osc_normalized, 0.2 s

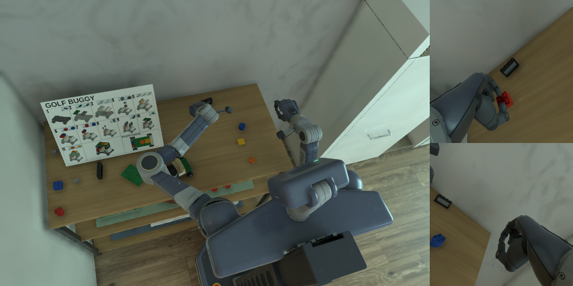R 521 -208 150, 50 0 -87, 86 9 50, 0, tips 17 40 105, 20 51 107, 7 44 67, -10 42 60, -22 40 55. L 615 107 51, 0 0 -100, -100 0 0, 7, tips 17 -31 107, 18 -62 108, 6 -44 68, -10 -41 60, -22 -40 54. Base. Camera -117 363 1268, 43 -20 -88, -28 -96 9

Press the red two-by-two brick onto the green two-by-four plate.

[0.000, 0.000, 0.000, 0.000, 0.000, 0.000, 1.00, 0.000, 0.000, 0.000, 0.000, 0.000, 0.000, 0.000, 0.000, 0.000, 0.000, 0.000, 0.000, 0.000, 0.000, 0.000, -0.241, 0.158, 0.070, -0.001, -0.007, 0.082, 0.91, 0.000, 0.000, 0.000, 0.000, 0.000, 0.000, 0.000, 0.000, 0.000, 0.000, 0.000, 0.000, 0.000, 0.000, 0.000, 0.000, 0.000, 0.000]
